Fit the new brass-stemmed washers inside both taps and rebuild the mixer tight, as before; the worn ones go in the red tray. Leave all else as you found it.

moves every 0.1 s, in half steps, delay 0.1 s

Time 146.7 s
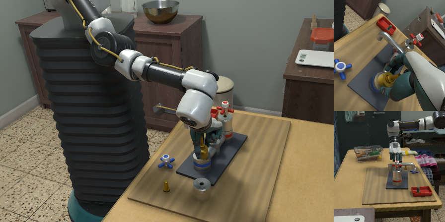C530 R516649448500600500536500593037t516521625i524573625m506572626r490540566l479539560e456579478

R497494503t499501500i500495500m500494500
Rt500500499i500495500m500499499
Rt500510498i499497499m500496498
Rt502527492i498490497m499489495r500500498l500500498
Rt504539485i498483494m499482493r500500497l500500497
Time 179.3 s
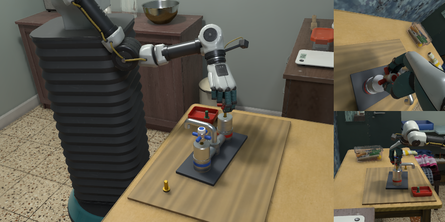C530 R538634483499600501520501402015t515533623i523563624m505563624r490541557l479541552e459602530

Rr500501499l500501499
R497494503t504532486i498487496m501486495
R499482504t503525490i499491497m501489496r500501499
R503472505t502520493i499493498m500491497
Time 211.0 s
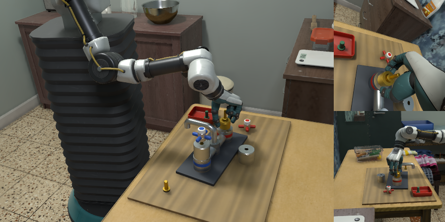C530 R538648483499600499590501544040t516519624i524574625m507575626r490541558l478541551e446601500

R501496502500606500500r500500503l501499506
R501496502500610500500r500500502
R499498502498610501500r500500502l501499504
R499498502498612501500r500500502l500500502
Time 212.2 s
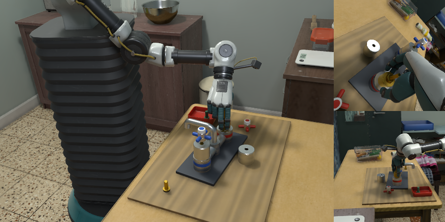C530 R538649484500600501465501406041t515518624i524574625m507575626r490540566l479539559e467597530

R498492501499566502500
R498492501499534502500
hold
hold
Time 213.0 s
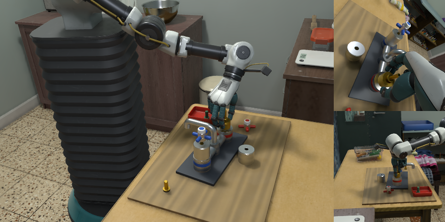C530 R538649483499600501433501426037t515520624i524572625m507572625r490540566l479539559e481583527

R499496504500484500500t500504500i500496500m500496500
R497496503500462500500t500498500i500496500m500501500
R499496504501438498500t500501500i501500500m500499500
R499498504501414498500t500507499i500498500m500496499r500500499l500500499
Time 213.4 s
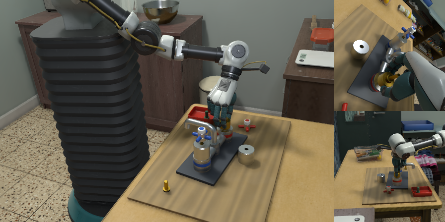C530 R538648484499600501449501414034t515521624i524569626m507570625r490540566l479539559e476588528

R499496504498398499500t500512498i499495499m499493498r500500497l500500497
R498496501498390499500t500514497i499493498m499492497l501500497
R498496501500388500500r500500497
R498496501500388500500t500514497i499492498m500492498r500500497l501501498
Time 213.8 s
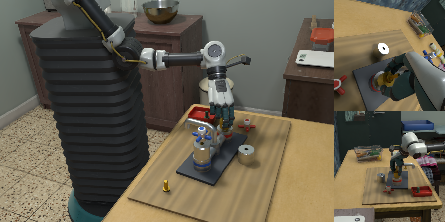C530 R538648484499600501519501402030t516524624i524569625m506569625r490540563l479539557e459602531

R498496501501388498500l500500498
R498496501501388498500r500500497l500500498
R498496501501390498500l500500498
R499496502500390500500r500501497l500501498
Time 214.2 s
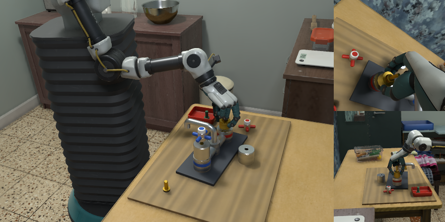C530 R538648484499600500584501445030t516524624i524569625m506569626r490540560l479540554e444608524

R499496502500390500500
R499496502502390499500
R498496501502392499500t499514497r499501499l500501498
R498496499502394501500
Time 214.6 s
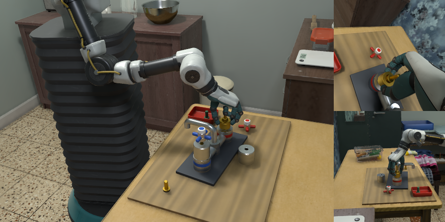C530 R538648484500600498598501521030t516524624i524569625m506569626r490541558l479541552e440606508

R500496500502394501500
R500496500502396501500r500501499
R500496500502400501500
R500496500501410502500
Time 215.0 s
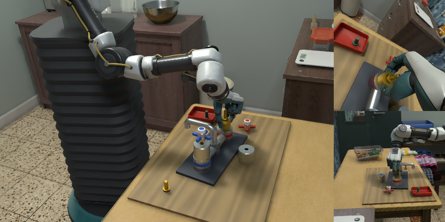C530 R538648484501600498557501582030t515524624i524569625m506569626r490542556l478541551e453597498

R499496502501426502500
R499494502501440502500
R498494501502464501500
R497494503502486501500
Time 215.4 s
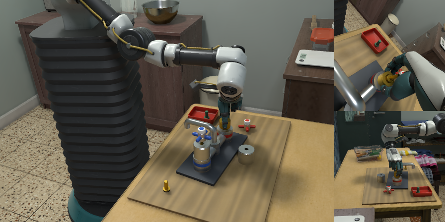C530 R538648484501600499511501599030t516523624i524569625m506569625r490542556l478541551e472583499

hold
hold
R499496502499506502500t499511498i499494499m500494498r500501500
R499496502499516502500t500504499i500498499m500498499
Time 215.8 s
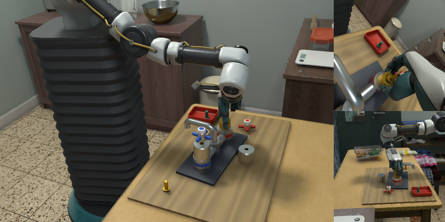C530 R538648484501600499508500600030t516524624i524569625m506569626r490542556l478541551e474580499

R499496502500536500500t500499500i500501500m500501500r500499500
R498496501500556500500t500497500i500503500m500503500r500499500
R498496501500576500500t500495500i500505500m500505500
R498496501500590500500i500505500m500505500r500500503l500500503
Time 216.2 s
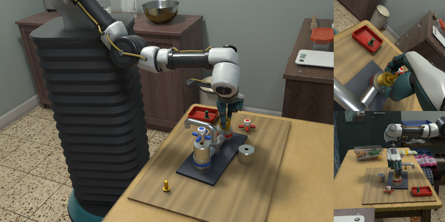C530 R538648484500600499538501593035t516521625i524571625m506571626r490542556l478541551e465588498

R496496505501600498500t500498500r500499504l500499503
R497496503501604498500m500501500r500499507l501498506
R499498504501606498500t499500500l500499504
R501498504500606500500r500500504l500500503
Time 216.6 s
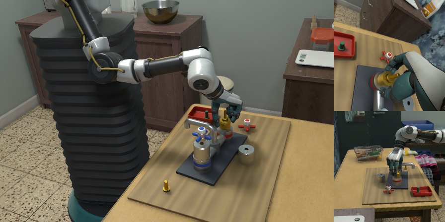C530 R538648483500600499590501544042t516518624i524575625m506575626r490541562l479540556e446601500

R501498504500606500500l500500502
R499498502498610499500r500500502
R499498502498612501500
R499498502499612502500l500500501
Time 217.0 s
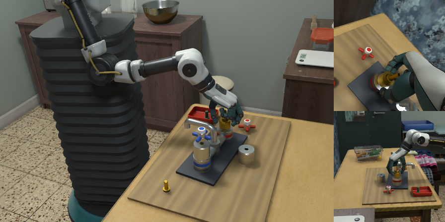C530 R538648484500600500595500468042t515518624i524575625m506575626r490541565l478540558e440608515

R501498502499612502500
R501498502498610501500
R501498502498612501500
R501498502499612504500
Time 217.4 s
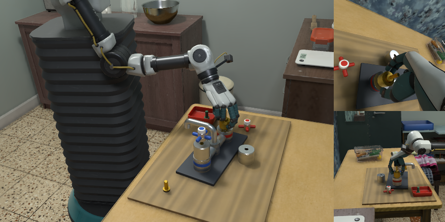C530 R538648484500600501544501410042t515518624i524575625m506575626r490541566l478540559e448607529

R499496502499614504500
R499494502499614504500
R499494504499606502500
R499494504499592502500
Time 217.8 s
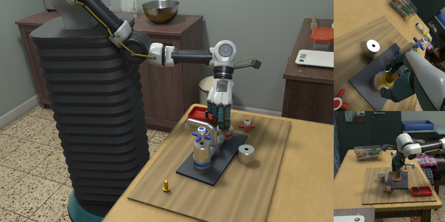C530 R538649484500600501465501406042t515518624i524575625m506575626r490541566l478540559e467597530

R498494501499566502500
R496492501499534502500
hold
hold
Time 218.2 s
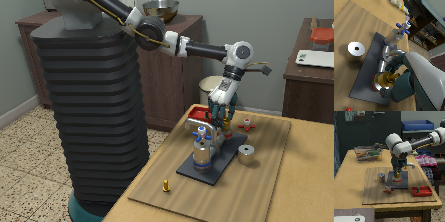C530 R538648484500600501432500427042t515518624i524575625m506575626r490541566l478540559e480583527

hold
R499496502500498500500t500505500i500495500m500495500
R499496502500496500500m500494500
R499496502500490500500t500505500i500495500m500494500
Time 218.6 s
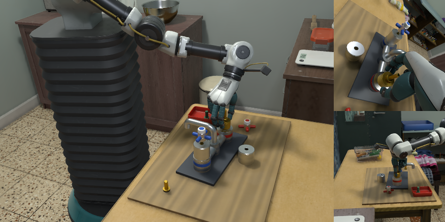C530 R538648484500600501433500426037t515520625i524573625m506573626r490541566l478540559e480583527

R497496503500484500500t500505500i500495500m500494500
R497496503500462500500t500499500i500495500m500499500
R499496502500438500500t500503499i499499500m500498499
R499496504501412498500t500509498i499497499m500495498r500500499l501500499
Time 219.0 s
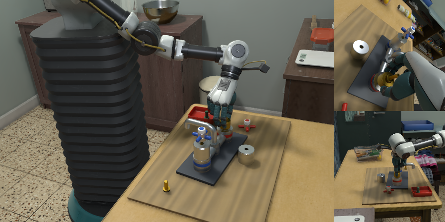C530 R538648484499600501449501414033t515521625i524569626m506569626r490541566l478540559e476588528

R499496504501398498500t501515497i499495499m500493498r500500497l501500497
R497496503498390499500t501515496i499493498m500492497
R499496502498388499500t500515497i499492498m500491497r500500497l501500498
R499496502500388500500r500500497l500500498
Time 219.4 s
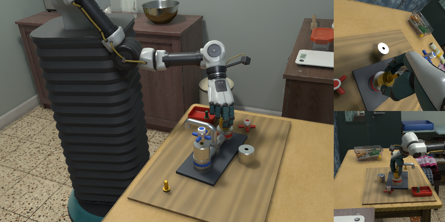C530 R538648484499600501519501402030t516524624i524570625m506569626r490541563l479540556e459602531

R499496502501390498500l500500498
R499496502501390498500r500500497l500500498
R499496502500390500500l500501498
R499496502500388500500r500501497l500501498
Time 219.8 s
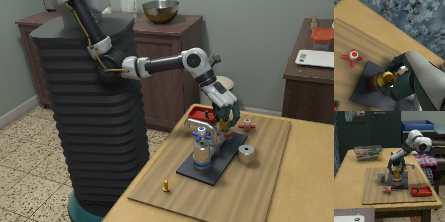C530 R538648484499600500584501445030t515524624i524569625m507569626r490540560l479540554e444608524

R499496502500388500500
R498494501501390498500
R499494502502392501500r499501498l500501499
R499496502502396501500
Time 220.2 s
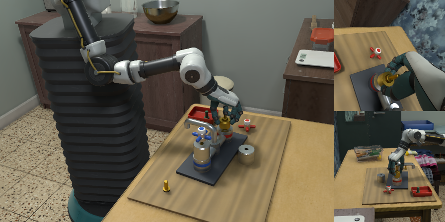C530 R538648484500600498598501521030t515524624i524569625m507569626r490541558l478541552e440606507

R499496502502394501500
R498494501502398501500
R500494500502402501500
R500494500502410501500
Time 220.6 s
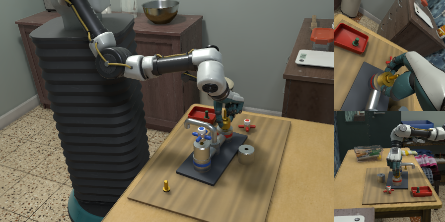C530 R538648484501600499557501582030t515523624i524569625m507568626r490542556l478542551e453596498

R499494502500424500500
R497494503499440502500
R497490503499464502500
R497488503
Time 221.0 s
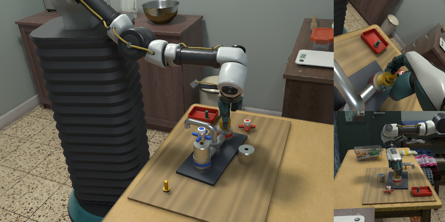C530 R538648484501600500511500599030t515523625i524569625m507568626r490542556l478542551e472582499

hold
R496492501500500500500
hold
hold
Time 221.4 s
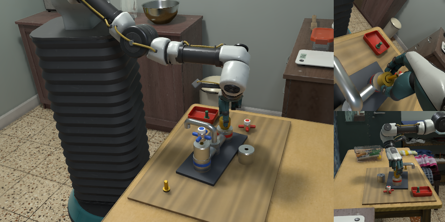C530 R538647484501600500508500600030t515523625i524569625m507568626r490542556l478542551e474580499

R499496504
R499492504
R499486504
R497478503
R497468503
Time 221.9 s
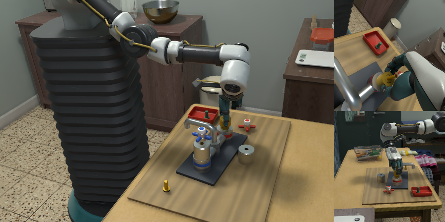C530 R538646484501600500508500600030t515523625i524569625m507568625r490542556l478542551e474581499

R497458503500506500500
R499448502500514500500
R498446501500524500500
R498446506500530500500
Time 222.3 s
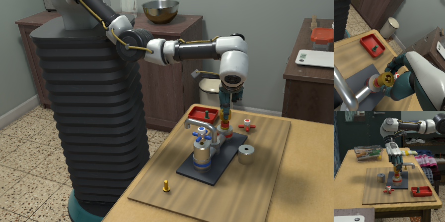C530 R538639484501600500513500599030t515523625i524569625m507568626r490542556l478542551e470584498

R503454520500532500500
R510464536500534500500
R520498562500534500500
R526530583500532500500
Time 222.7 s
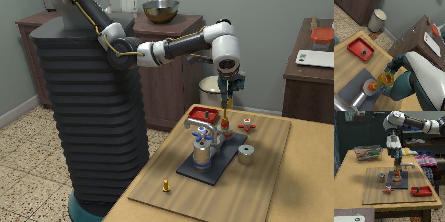C530 R539630487501600499535501594030t515523625i524569625m507568626r490542556l478542551e463589497

R530550592500532500500
R532556591500534500500
R529562587500534500500
R525568580500532500500
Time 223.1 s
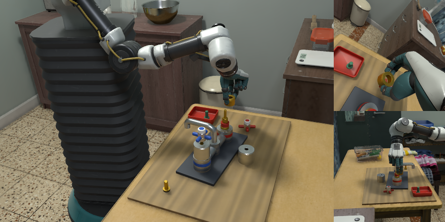C530 R546639505500600499556501583030t515523625i524569625m507568626r490542556l478542551e461597511

R520570562499532498500
R514570544499532498500
R508558523498526499500
R501544511500520500500
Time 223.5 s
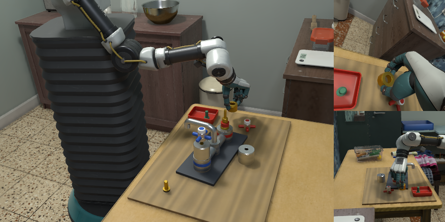C530 R550654518500600499574500567030t515523625i524569625m507568626r490542556l478542551e459601524

R499530502
R498520501
R499510502
R499506502498500499500
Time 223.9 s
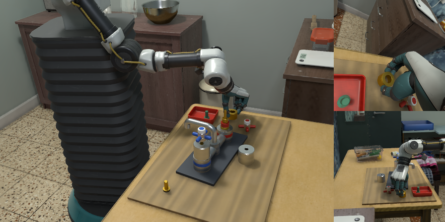C530 R551662519500600500580500560030t515523625i524569625m507568626r490542556l478542551e459602526

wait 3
Rt500508498i500497499m499496499
R498498501t501500500i500500501m500499500
R498496501t500498500i500502500m500502500
R498494501t500496500i500504500m501504500
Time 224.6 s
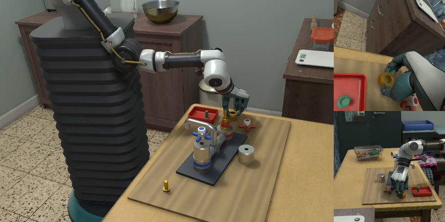C530 R551663519500600499580501560032t515523624i524570625m506569626r490542556l478542551e459602526

R498482501t500494500i500507500m500509500r500499502l500499501
R498468499500502500500i500506500m500507500r501497503l500498504
R495454490500508500500t500498500i500503500r500499506l500499503
R488446476500514500500m500500499r500500504l501498503
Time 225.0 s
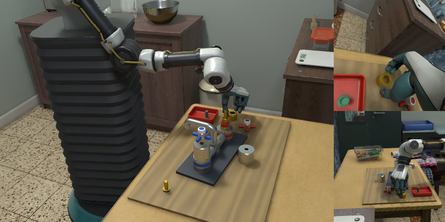C530 R551660519500600499580501560044t515517625i524576626m507577626r490540558l478540553e458602526

R480442455500524500500r500499503l501499504
R475442436500532500500r500500502l501499504
R471442429500536500500r500500502l500501503
R471442427500538500500r500500502l500500502
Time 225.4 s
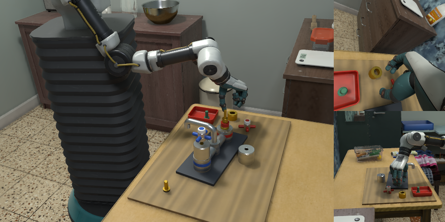C530 R547649510500600499589501546045t515517625i524577626m507577625r490539563l479539558e452605522

R473442428500538500500r500500502
R473442430500536500500
R474446438500536500500
R478454446499536502500
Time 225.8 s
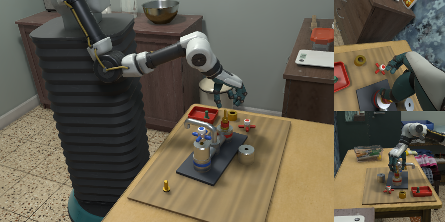C530 R542637494500600500598500520045t515517625i524577626m507577625r490540565l478539560e445606513

R483464458499528502500
R488472469498518499500
R492484485498510499500
hold
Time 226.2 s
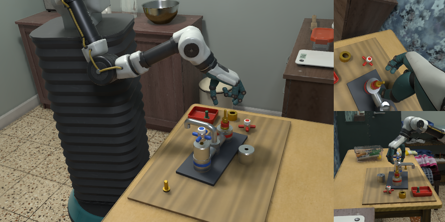C530 R538630484500600500600500500045t515517625i524577626m507577625r490540566l478539560e442605507

hold
hold
hold
R500512500t500504500i500496500m500496501
R500528500t500505499i500497499m500499500
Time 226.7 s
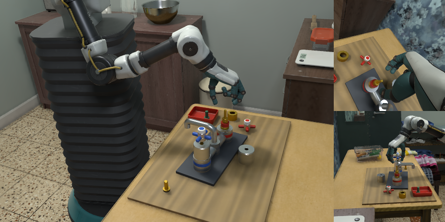C530 R538630484499600499600501498045t515517625i524577626m507577625r490540566l478539560e442605507

R499550502t500503500i500497500m500497500
R499566502t500504500i500498500
R499566504t500499500i500501500m499500500
R499554504t500505499i500497499m500497499l501500499
